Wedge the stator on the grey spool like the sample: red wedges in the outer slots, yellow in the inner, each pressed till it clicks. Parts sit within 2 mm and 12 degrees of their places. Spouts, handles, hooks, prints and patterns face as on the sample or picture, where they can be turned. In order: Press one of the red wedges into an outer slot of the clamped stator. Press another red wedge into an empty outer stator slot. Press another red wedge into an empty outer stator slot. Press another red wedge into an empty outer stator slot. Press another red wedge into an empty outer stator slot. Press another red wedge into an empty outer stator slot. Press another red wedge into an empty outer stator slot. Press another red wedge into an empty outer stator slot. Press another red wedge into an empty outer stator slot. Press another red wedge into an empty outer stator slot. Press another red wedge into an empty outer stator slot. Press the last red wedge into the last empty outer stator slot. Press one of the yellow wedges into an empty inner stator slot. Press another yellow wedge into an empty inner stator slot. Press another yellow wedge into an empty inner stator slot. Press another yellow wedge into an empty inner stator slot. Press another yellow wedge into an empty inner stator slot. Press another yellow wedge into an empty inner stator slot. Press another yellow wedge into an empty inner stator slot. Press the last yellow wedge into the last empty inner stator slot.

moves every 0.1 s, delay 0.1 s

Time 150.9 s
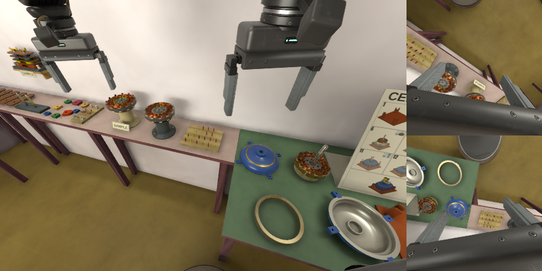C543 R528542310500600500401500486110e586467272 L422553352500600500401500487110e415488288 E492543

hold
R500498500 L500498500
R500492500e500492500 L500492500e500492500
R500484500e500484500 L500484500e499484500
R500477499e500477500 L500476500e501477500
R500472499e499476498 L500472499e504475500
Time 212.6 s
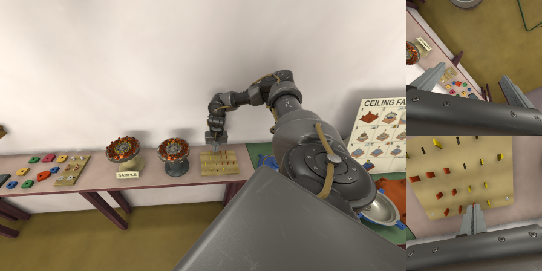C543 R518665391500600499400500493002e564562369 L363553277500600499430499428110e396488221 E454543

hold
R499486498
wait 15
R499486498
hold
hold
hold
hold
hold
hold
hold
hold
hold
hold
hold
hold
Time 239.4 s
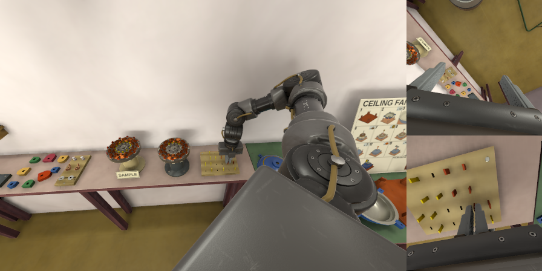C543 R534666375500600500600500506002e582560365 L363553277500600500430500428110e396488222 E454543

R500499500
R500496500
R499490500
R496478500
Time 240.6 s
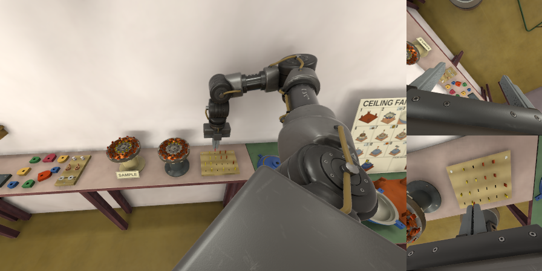C543 R511634374500600500600500507002e568546370 L363553277500600500430500428110e396488222 E454543

R447475498e448470506
R446479498e446475503
R445481498e447483501
R444485499e446490499
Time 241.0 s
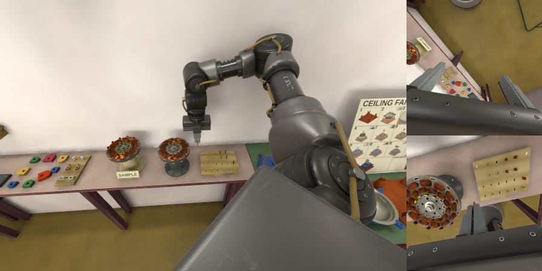C543 R489625374500600500600500506002e546535372 L363553277500600500430500428110e396488222 E454543

R443489499e446492496
R442493498
R442497498
R445502498
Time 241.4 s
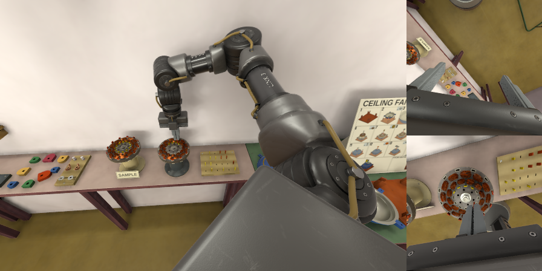C543 R463622373500600500600500506002e524533369 L363553277500600500430500428110e396488222 E454543

R450509499
R461516499
R474520499
R488517500
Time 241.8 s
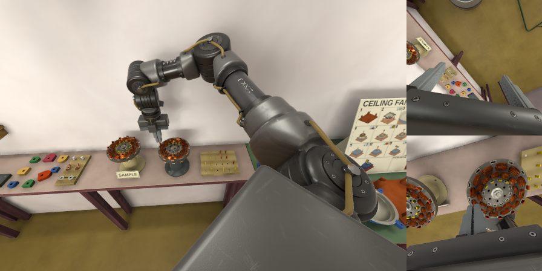C543 R450627373500600500600500506002e507538365 L363553277500600500430500428110e396488223 E454543

R496511501
hold
hold
R500500499
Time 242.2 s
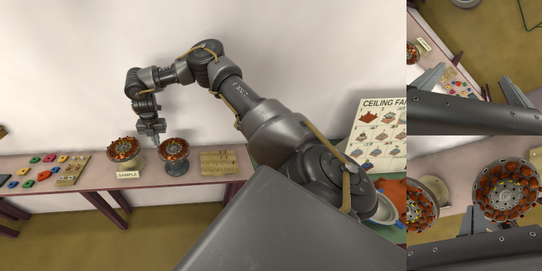C543 R449630373500600500600500506002e505540364 L363553277500600500430500428110e396488222 E454543

hold
hold
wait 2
R501500500
R501500500
